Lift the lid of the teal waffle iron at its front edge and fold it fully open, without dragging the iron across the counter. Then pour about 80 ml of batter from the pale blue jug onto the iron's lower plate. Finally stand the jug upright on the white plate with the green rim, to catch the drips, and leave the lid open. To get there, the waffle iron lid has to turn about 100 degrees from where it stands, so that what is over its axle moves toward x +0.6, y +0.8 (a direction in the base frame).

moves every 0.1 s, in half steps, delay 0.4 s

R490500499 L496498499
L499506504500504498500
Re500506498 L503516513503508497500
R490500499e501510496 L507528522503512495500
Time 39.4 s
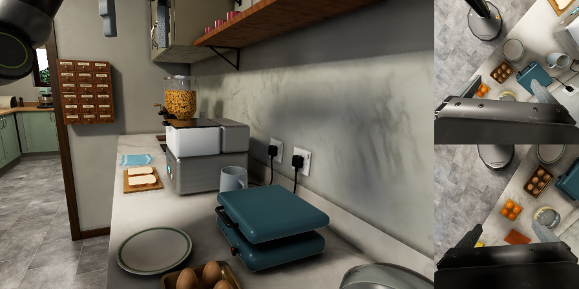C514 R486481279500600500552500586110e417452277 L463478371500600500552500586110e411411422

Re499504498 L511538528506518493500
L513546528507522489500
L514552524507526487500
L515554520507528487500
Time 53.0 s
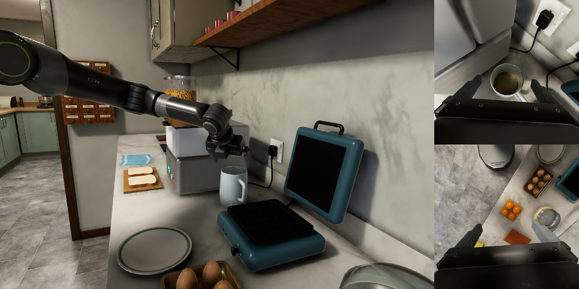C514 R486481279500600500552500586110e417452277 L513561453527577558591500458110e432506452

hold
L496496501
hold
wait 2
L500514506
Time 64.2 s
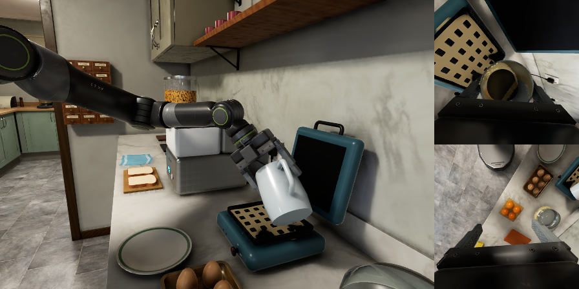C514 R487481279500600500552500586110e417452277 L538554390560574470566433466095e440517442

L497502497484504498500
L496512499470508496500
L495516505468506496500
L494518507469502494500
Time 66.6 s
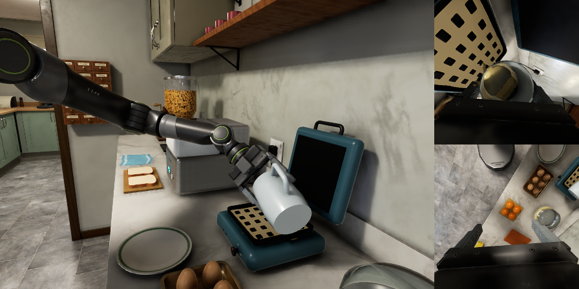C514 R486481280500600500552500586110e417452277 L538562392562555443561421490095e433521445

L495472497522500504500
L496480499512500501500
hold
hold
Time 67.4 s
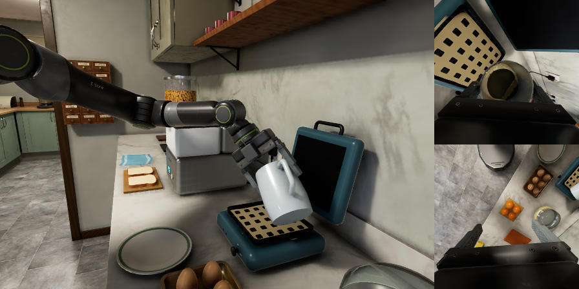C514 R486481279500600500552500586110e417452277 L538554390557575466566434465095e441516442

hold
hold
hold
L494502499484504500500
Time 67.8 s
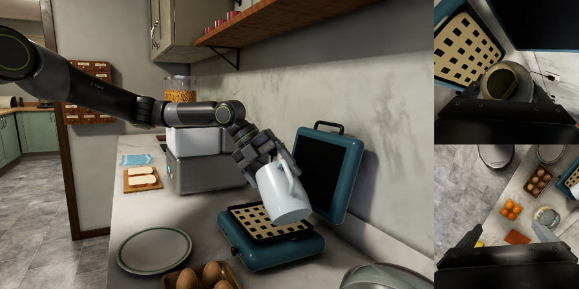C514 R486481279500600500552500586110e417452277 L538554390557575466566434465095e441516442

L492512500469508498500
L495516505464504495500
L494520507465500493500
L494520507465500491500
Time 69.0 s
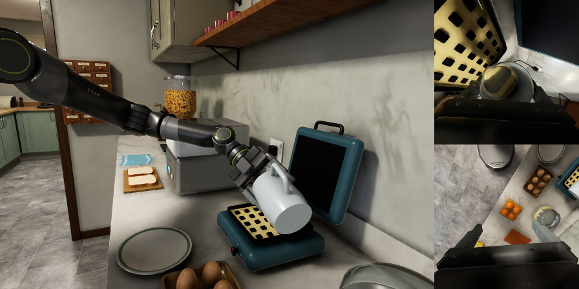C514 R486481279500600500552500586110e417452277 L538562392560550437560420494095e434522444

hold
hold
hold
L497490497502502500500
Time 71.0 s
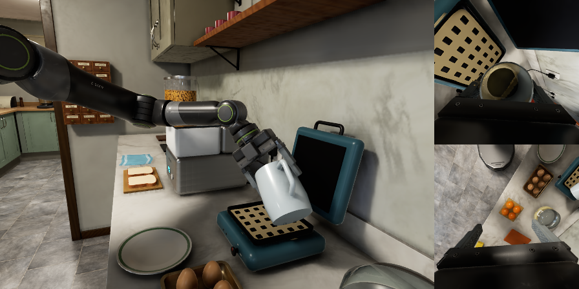C514 R486481279500600500552500586110e417452277 L538554390554575462566434466095e441516443

hold
hold
hold
L476490496502502500500
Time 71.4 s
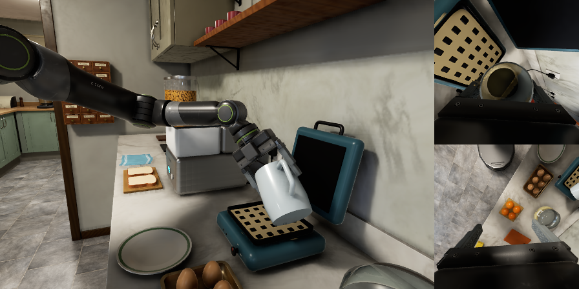C514 R486481279500600500552500586110e417452277 L538554390554574461566434466095e441516443

L456486495506506500500
L439484497511510499500
L429484496517514498500
L425488495523516498500
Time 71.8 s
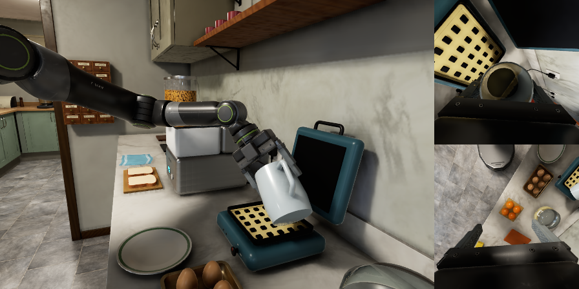C514 R487481279499600500552500586110e417452277 L538554389554575461566434465095e441516443

L423490495525518498500
L421492492527520499500
L421494492527520501500
L421498492527520501500
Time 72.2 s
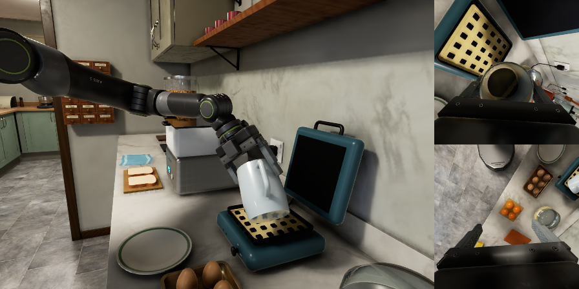C514 R486481280500600500552500586110e417452277 L524552389552579466562438452095e436508449

L421498492527520499500
L421498494527520499500
L421500494527520501500
L419500494527520501500
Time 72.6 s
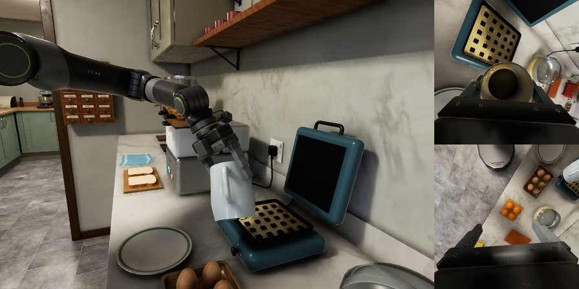C514 R486481279499600500552500586110e417452277 L508552387547585477553451431095e433496454

L419500494527520501500
L420504498524522502500
L426512500524524504500
L431528503523522506500
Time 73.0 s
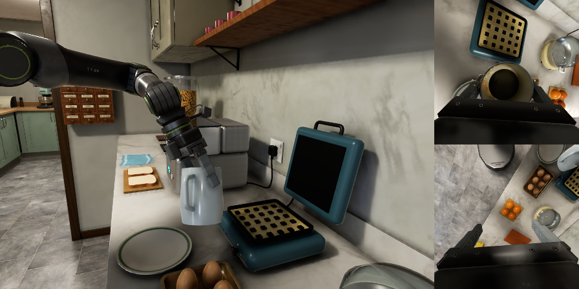C514 R486481279500600500552500586110e417452277 L491553386545589489541468414095e432491455

L437546504520520509500
L444560500515518506500
L455566497509512498500
L470556494504504493500
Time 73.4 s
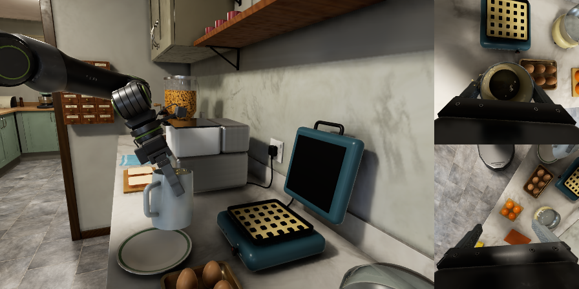C514 R486481279500600500552500586110e417452277 L475556386543590500525488404095e429501456

L483542496502500490500
L490528498502500492500
L494516499
L496506499500498500500
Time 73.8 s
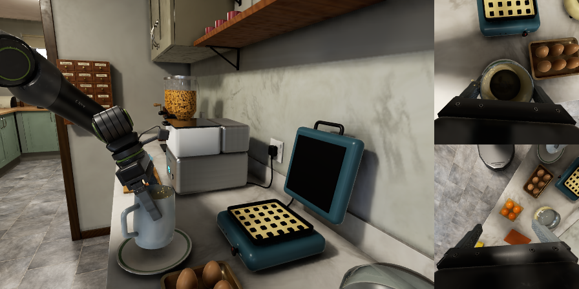C514 R486481280499600500552500586110e417452277 L465569386542591505515498401095e412532449

hold
hold
hold
L497498497502502500515
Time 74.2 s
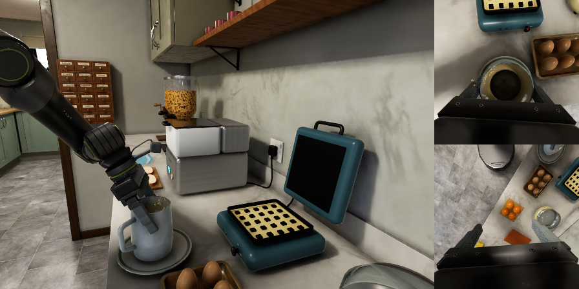C514 R486481279500600500552500586110e417452277 L463576386546589506515499401095e399544442

hold
L502484499
L508464500
L516448502
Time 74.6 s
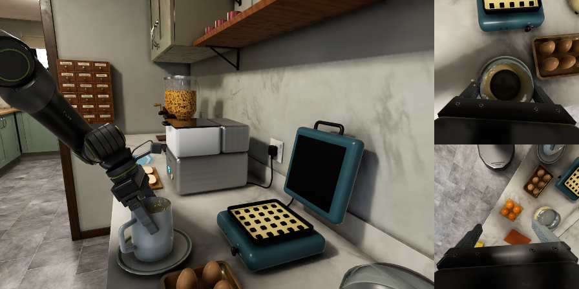C514 R486481279500600500552500586110e417452277 L464576386546589506515499401095e398545441

L524438502
L534432494
L541428486
L547428479
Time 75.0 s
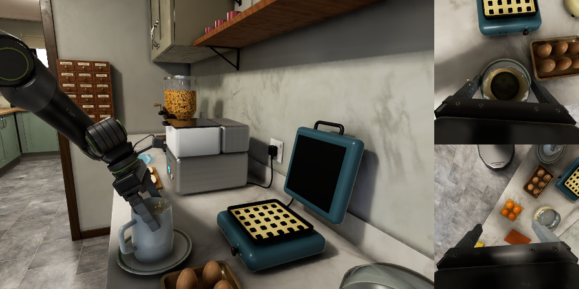C514 R486481279500600500552500586110e417452277 L465571386546589507515500401110e403542443

L548434475
L539446477
L527462484
L512480493
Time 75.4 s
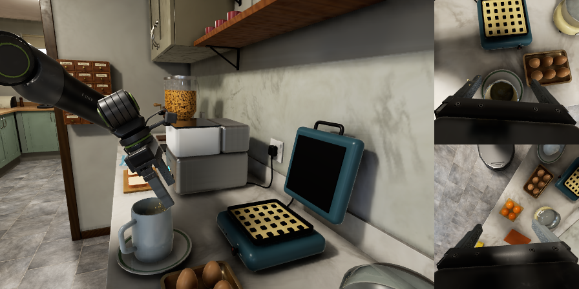C514 R486481280500600500552500586110e417452277 L473558385546589507515500401110e424526448

L500492498500500498500
hold
hold
hold
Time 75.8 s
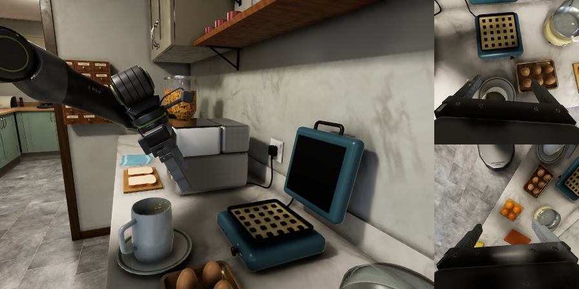C514 R486481279500600500552500586110e417452277 L483546380545589507515500401110e437520443

hold
L498500500
L498500501
hold
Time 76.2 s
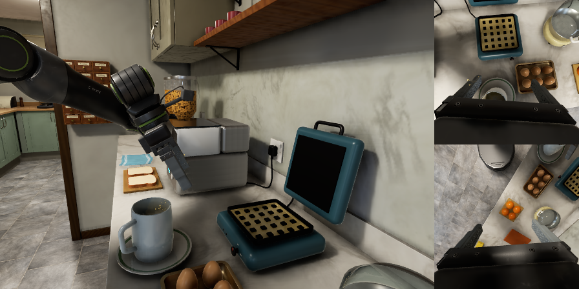C514 R486481280500600500552500586110e417452277 L482546380546588507515500401110e438521442

hold
hold
hold
hold
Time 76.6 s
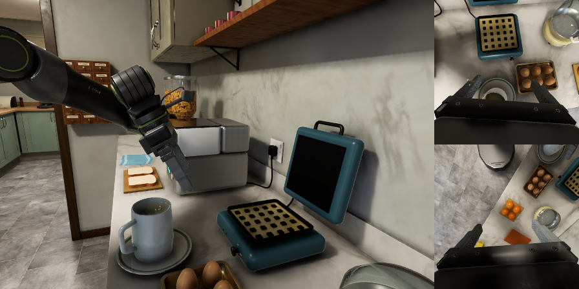C514 R486481279500600500552500586110e417452277 L483546380546588507515500401110e438521442

hold
hold
hold
hold
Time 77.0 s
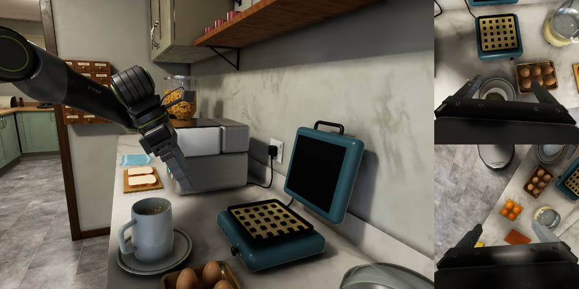C514 R486481279500600500552500586110e417452277 L483546380546588507515500401110e437521443

hold
hold
hold
hold
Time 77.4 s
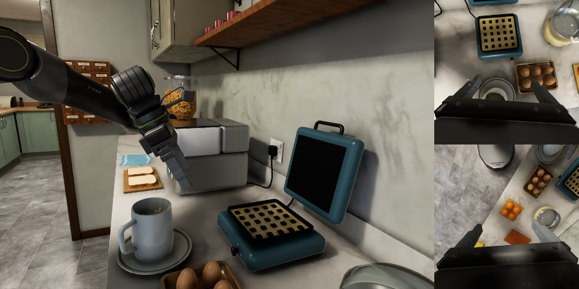C514 R486481279500600500552500586110e417452277 L483546380546588507515500401110e437521443

hold
hold
hold
hold
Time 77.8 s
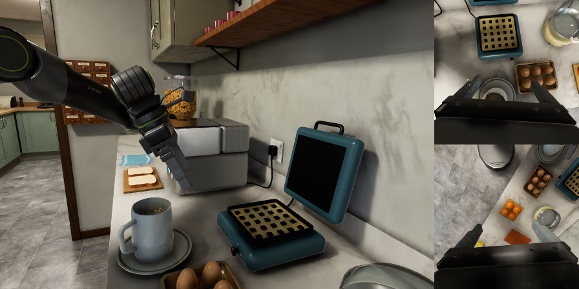C514 R486481279500600500552500586110e417452277 L483546380546588507515500401110e437521443

hold
hold
hold
hold
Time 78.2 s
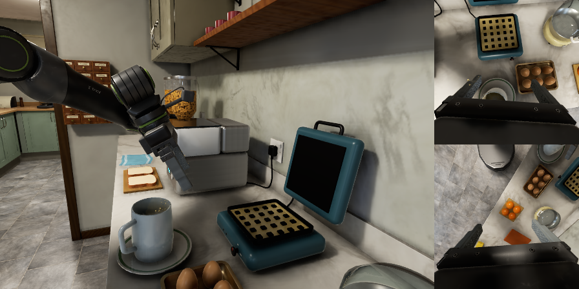C514 R486481279500600500552500586110e417452277 L483546380546588507515500401110e437521443

done
